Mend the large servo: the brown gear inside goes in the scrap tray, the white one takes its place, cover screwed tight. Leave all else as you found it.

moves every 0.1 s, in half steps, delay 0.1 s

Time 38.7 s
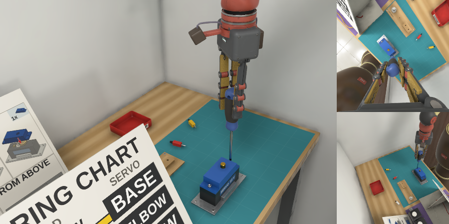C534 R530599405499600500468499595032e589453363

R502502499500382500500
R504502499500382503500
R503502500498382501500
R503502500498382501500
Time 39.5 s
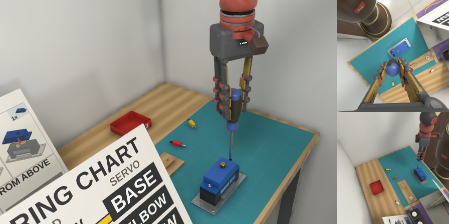C534 R530599404500600501411501454032e589453363

R504502499500382500500
R503502500500382500500
R504502499500382500500
R503502500500382500500
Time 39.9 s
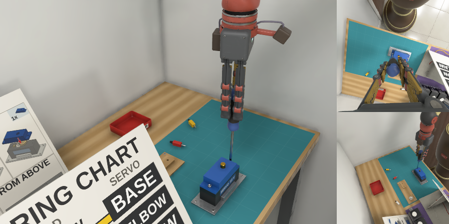C534 R530599404500600501478501402032e589453363

R503502500500382500500
R503502500500382500500
R503502500500382500500
R503502500500382500500
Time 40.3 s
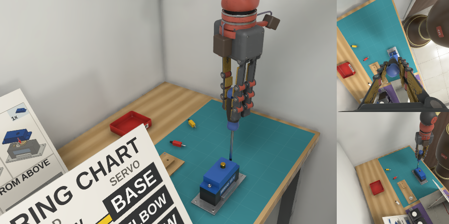C534 R530599405500600501560500420032e589453363

R504502505498382501500
R503502503498382501500
R503502500501390502500
R503502500501430502500
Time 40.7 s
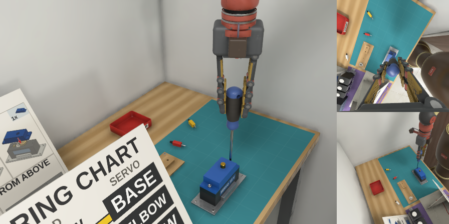C534 R530599405500600499600500495032e589453364

R504502499501472502500
hold
hold
R503496500
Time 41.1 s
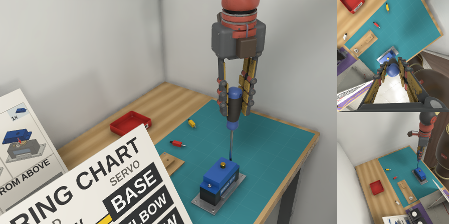C534 R530598405500600500597500526032e589453363

R503490500500508500500
R503490500500548500500
R503492497502592499500
R504496499500612500500
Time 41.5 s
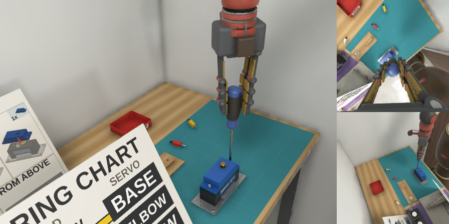C534 R530598405500600500599500511032e590453363

R502496499500614500500
R503498497500616500500
R502498499500616500500
R502496499500616500500
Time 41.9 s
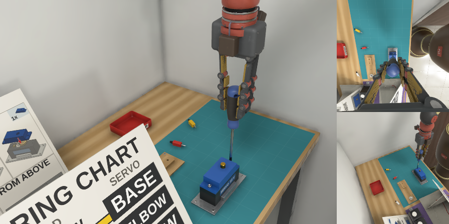C534 R530598404500600501574501432032e590452362

R502496499500616500500
R503496500500616500500
R503498500500616500500
R500496500500616500500
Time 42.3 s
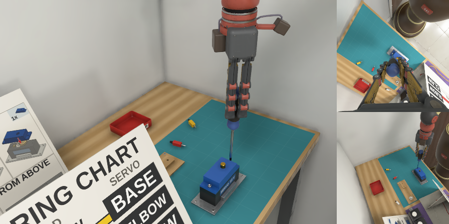C534 R530598404500600501495501400032e590452362

R500496500500616500500
R501496502500616500500
R501498502500616500500
R501498502500616500500
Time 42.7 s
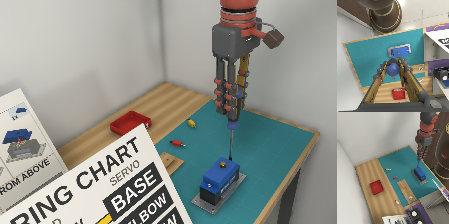C534 R530598404500600501420500439032e589453362

R501496502500616500500
R503496503500616500500
R503496503500614500500
R504496502501614502500
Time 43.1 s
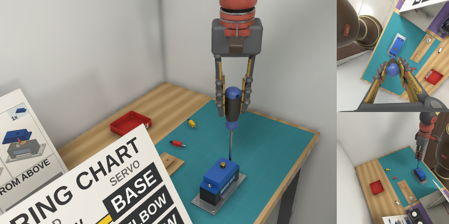C534 R530598405500600500402500522032e589453363

R504496502501616502500
R504496502500616500500
R504498499500608500500
R503502500500568500500
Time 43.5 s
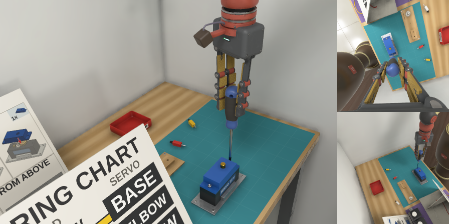C534 R530598405500600500454500589032e590453363

R503506500500516500500
R501504502500456500500
R500502500500408500500
R502502499501386502500
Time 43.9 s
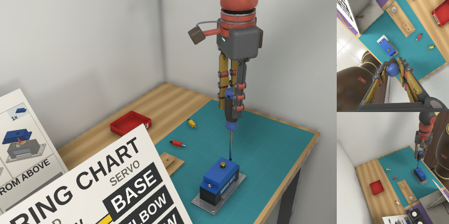C534 R530598405500600500468500595032e589453363

R500502497501382502500
R503502500500382503500
R504502499500382503500
R504502499500382503500
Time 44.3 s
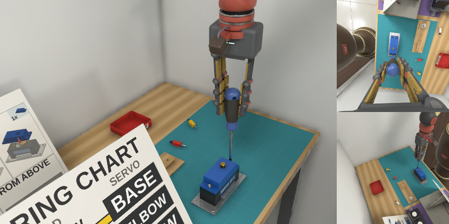C534 R530598405501600500408500538032e588453363

R503502497501382502500
R502502499500382500500
R503502500498382501500
R503502500498382501500
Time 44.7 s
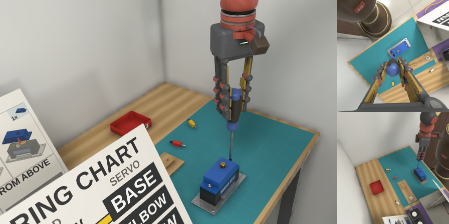C534 R530598404500600501411501454032e589453363

R503502500498382501500
R506502498500382503500
R506502498500382503500
R503502497500382500500
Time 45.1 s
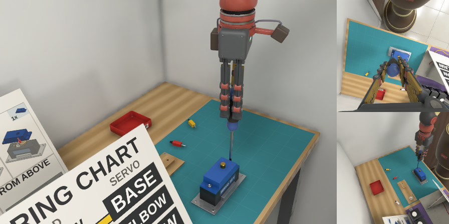C534 R530598405500600500478500402032e589453363

R503502500500382500500
R505502503498382501500
R505502503498382501500
R506502500501382502500
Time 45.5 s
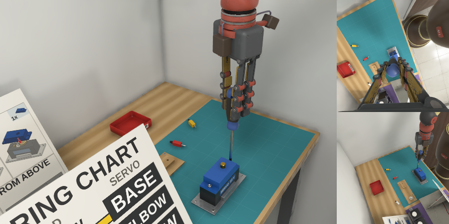C534 R530598405500600500561500421032e589453363

R503502497503382500500
R504502502501382502500
R501500502500390500500
R506496500501432502500
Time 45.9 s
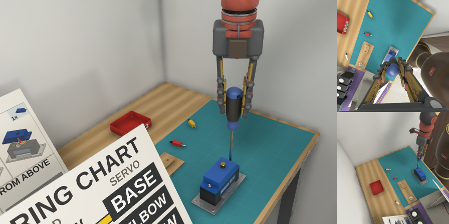C534 R530598405500600500600500496032e589453363

R506490500501482502500
R504490499501542502500
R502492499502590499500
R502498496502612499500
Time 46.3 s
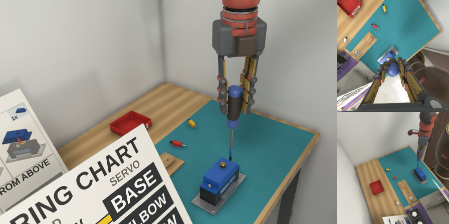C534 R531597405499600500599501511032e590453362

R502498499500616500500
R502496499500616500500
R502496499500616500500
R502496499500616500500
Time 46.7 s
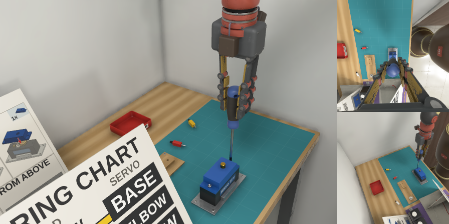C534 R530597404500600501574501432032e590453362

R503496500500616500500
R501496502500616500500
R501498502500616500500
R500498500500616500500
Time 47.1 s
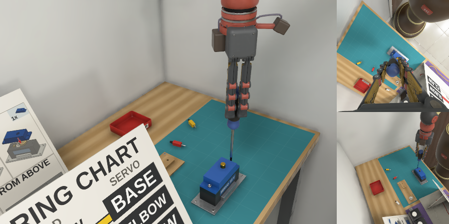C534 R530597404500600501495501400032e590453362

R501496502500616500500
R501496502500616500500
R501496502500616500500
R501496502500616500500
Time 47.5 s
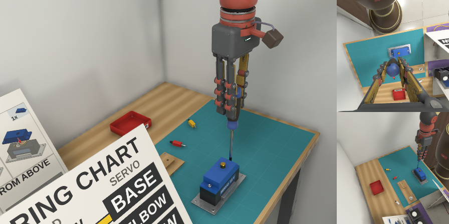C534 R530597404500600500420500439032e589453362

R503496500501616502500
R506498500501616502500
R504498502500614500500
R503496500500616500500
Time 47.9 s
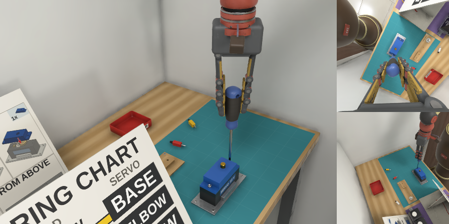C534 R530598405500600501402499522032e590453362

R503496503500616500500
R504496502500616500500
R503496500500608500500
R503496500500568500500
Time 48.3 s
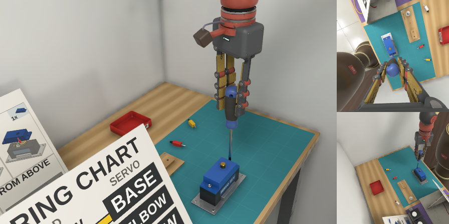C534 R530597405500600500454500589032e590453363

hold
hold
R503498500500500500500
hold
hold
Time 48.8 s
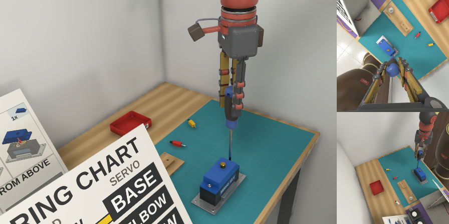C534 R530598405500600500483500598032e590453363

R503502500
R503506500500492500500
R500504500500452500500
R502502499501408502500
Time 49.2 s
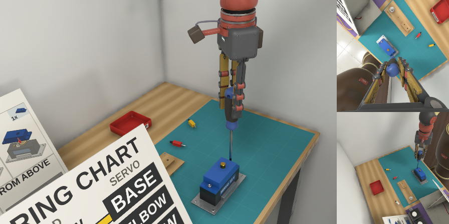C534 R530598405500600500476500597032e589453363

R503502500500388503500
R502502499500384503500
R503502500500384503500
R503502497500382503500
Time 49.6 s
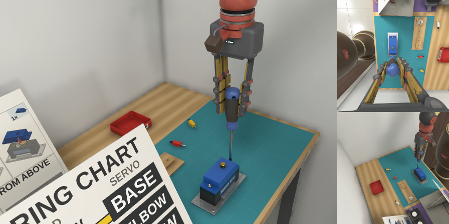C534 R530598405501600500413500549032e589453363

R503502497500382503500
R503502495501382502500
R503502500498384501500
R504502499498384501500
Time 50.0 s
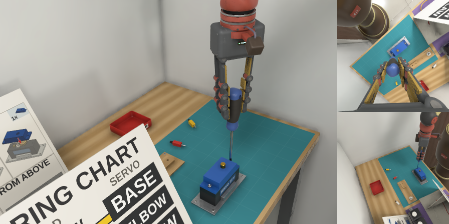C534 R530598404500600501407501464032e589453363

R504502499498382501500
R503502497500382500500
R503502497500382500500
R506502500498382501500
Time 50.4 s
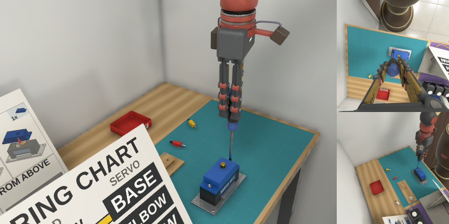C534 R530598404500600501468501405032e589453363

R506502500498384501500
R507502502498384501500
R504502499500382500500
R503502500500382500500
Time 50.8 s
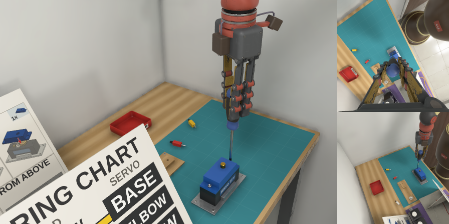C534 R530598405500600500552500414032e589453363

R507502499501382502500
R507502499501384502500
R503502500500384500500
R504502502500390500500
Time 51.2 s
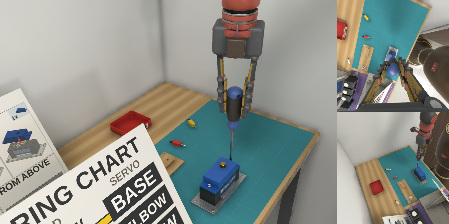C534 R531598405500600501599500484032e590453363

R501502502500430500500
hold
R504502499501496502500
hold
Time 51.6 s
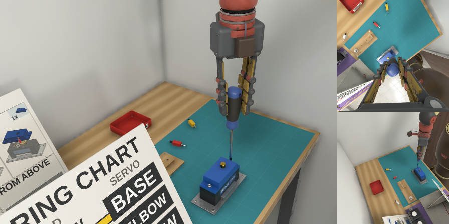C534 R530598405501600500597499525032e589453363

hold
R504482499
R503466500500504500500
R503464500500522500500
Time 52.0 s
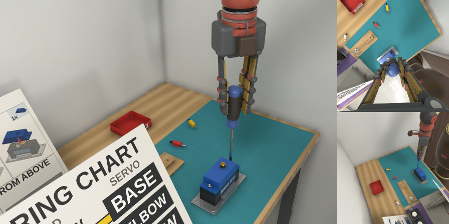C534 R530596405500600500597500525032e590453362

R504476499500544500500
R502478496500568500500
R499476493500584500500
R495480488500596500500
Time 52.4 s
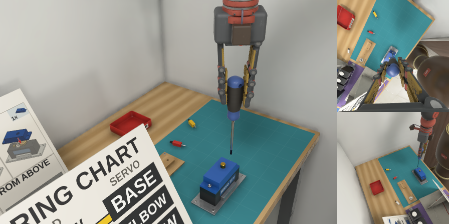C534 R530591404500600501599500486032e593451360

R494488484500604500500
R490494482500608500500
R487496482500608500500
R486498481500606500500
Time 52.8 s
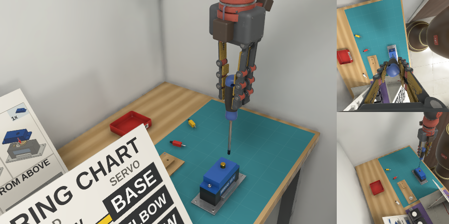C534 R528589401500600501560501420032e594450358

R485498479500606500500
R485498479498608501500
R484498482498608501500
R483498480500608500500
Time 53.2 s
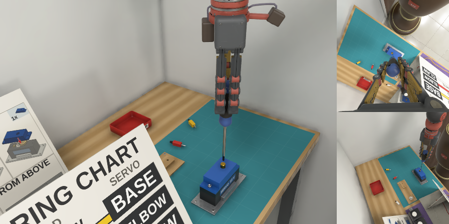C534 R524590396500600500484500401032e592450357

R485498479500606500500
R485498479500606500500
R485498479500608500500
R484498482500608500500
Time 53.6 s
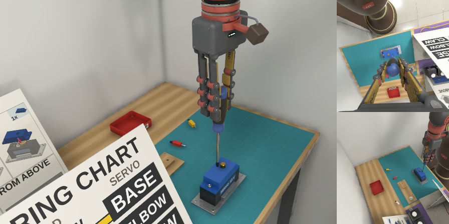C534 R520590391500600501418501443032e590451356

R486498481501608502500
R490496485501608502500
R497498490500606503500
R498508494498606501500
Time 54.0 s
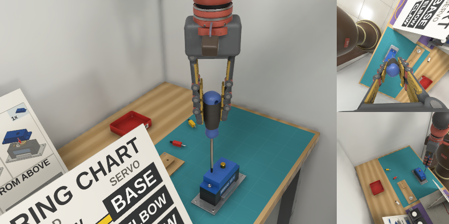C534 R517590388500600501402500520032e588451355

R496520493500606500500
R497524497500600500500
R503522500500590500500
R508514501501572502500
